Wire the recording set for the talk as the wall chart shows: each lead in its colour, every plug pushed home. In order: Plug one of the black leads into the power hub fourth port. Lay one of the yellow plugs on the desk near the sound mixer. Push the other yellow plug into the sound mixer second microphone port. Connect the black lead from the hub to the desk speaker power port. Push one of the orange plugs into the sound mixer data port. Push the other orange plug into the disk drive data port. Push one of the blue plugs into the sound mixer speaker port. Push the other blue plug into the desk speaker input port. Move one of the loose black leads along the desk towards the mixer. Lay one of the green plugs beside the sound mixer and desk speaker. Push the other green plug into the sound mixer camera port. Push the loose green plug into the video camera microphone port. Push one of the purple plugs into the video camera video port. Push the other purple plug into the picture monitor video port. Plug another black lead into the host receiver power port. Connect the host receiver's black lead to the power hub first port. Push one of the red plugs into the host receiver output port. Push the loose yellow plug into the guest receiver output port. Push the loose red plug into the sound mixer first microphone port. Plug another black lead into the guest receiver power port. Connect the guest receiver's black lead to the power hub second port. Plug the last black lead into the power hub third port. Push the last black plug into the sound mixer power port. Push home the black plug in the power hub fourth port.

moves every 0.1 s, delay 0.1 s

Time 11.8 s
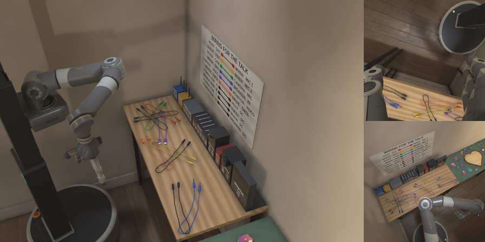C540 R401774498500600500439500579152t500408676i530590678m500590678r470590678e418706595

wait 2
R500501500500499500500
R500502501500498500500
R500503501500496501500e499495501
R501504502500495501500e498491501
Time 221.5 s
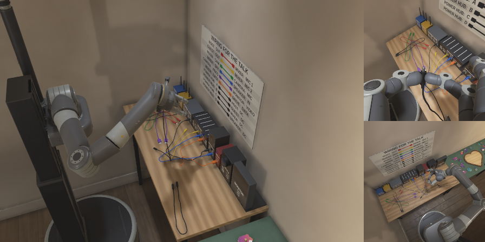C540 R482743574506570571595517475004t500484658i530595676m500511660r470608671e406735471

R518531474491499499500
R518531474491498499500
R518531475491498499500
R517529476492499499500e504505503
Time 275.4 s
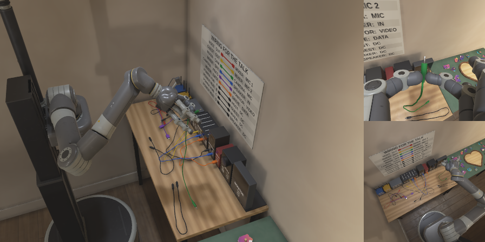C540 R513718525582556489494489401004t500485659i530594676m500512661r470594676e400727467

R499540524502501516500t500513491m500482489
R498542525502501516500t500514490m500480487
R497542526502501516500t500516489m500477485e523489512
R497543525502500515500t500517488m500475483e523497513
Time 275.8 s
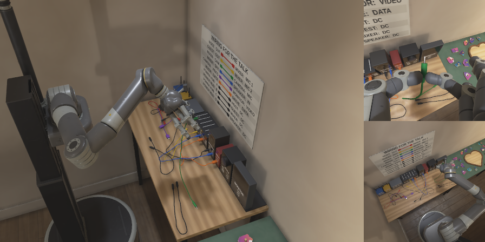C540 R512736535568573490495491401004t500485659i530595676m500512661r470595676e407720470

R498544526502499513500t500518487m500474482e521503512
R497543526501499511500e520508512
R495542527501498508500
R494542527501498505500t500517488i500499500m500476484r500499500e513516509
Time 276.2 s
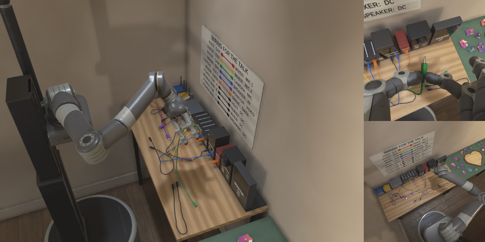C540 R511756546552585492497492400004t500485659i530595676m500512661r470595676e417721476

R494541527501497503500t500517487m500475483e512523510
R493542528500496501500m500476484e510529510
R492542529500494498500t500514490i500499500m500480488r500499500e504533507
R491543529500494495500t500516488i500500501m500478485r500500501e500538506
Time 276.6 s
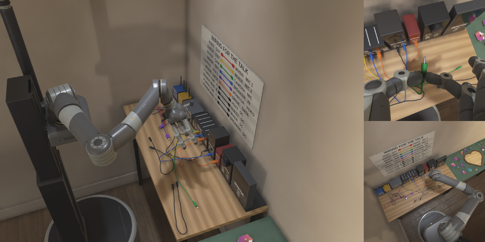C540 R507777560548588495503493400004t500485659i530593676m500512661r470593677e423734481

R491541528500494493500t500518487i500501500m500475483r500501500e498541508
R492540528500494493500m500474482e495542508
R494540527501493492500e492541509
R496539526501493492500
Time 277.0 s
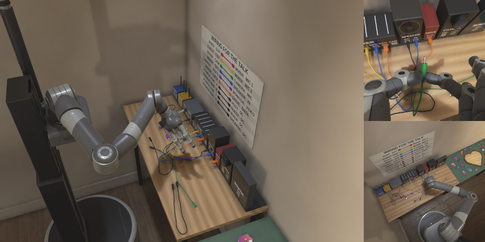C540 R504794571555583499510492401004t500485659i530594677m500512661r470594677e422748484

R499539525501494492500e498517506
R504539524501494492500e502509507
R510539523501493492500e507502508
R515539523502493492500e510502510
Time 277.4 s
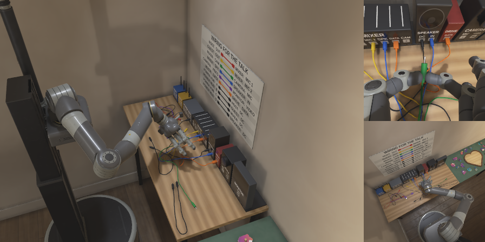C540 R504811583564577505519491402004t500485659i530594677m500511661r470594677e422757488

R519537521502494493500e515497512
R522533518502495494500e515500514
R523524514501496495500e514500515
R522518511501497497500e518491515
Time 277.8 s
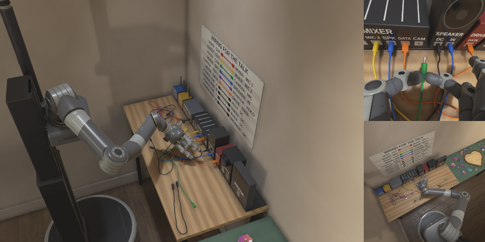C540 R513828593571570513526491404004t500485659i530594677m500511661r470594677e428757495

R520511508e516489513
R515506505t500519487m500473481
R508502502
R503500500t500518488m500474483
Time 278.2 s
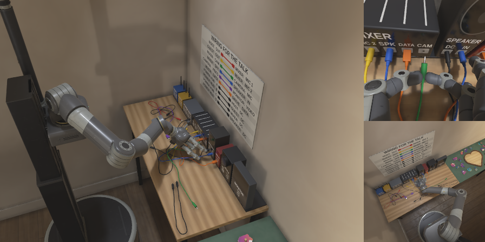C540 R521834597572568515529491405004t500485660i530594677m500511661r470594677e435755501

Rt500515490i500497501m500479487r500497501
Rt500512492i500495502m500484491r500495502
Rt500511493i500498501m500486492r500498501
Ri500501500
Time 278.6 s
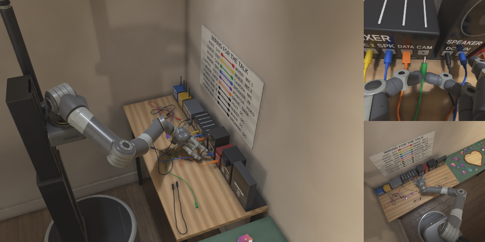C540 R521834597572568515529491405003t500484660i530592677m500511660r470592677e435755501

Ri500503499r500502499
hold
R503500500502498501500
R507502501504494503500
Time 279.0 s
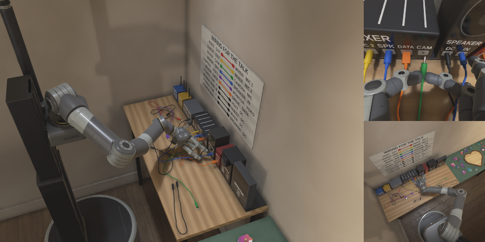C540 R522834598571568517530492405003t500484660i530593677m500511661r470593677e435754501

R508502501504494504500t500512492i500501499m500485491r500501500
R506500502
R506500502t500511493m500485492
R507500503t500513492m500483490
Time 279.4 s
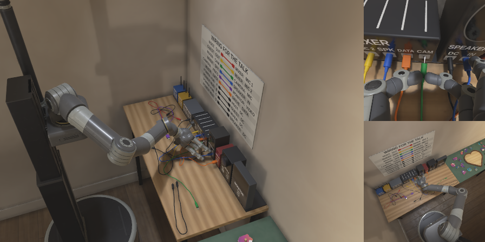C540 R525834598568570522535496406003t500484660i530594676m500511661r470595676e436750501

R505500502t500514491m500481488
R503500501t500516489m500478486
Rt500518488m500476484
R501500500500499500500t500519487m500474482
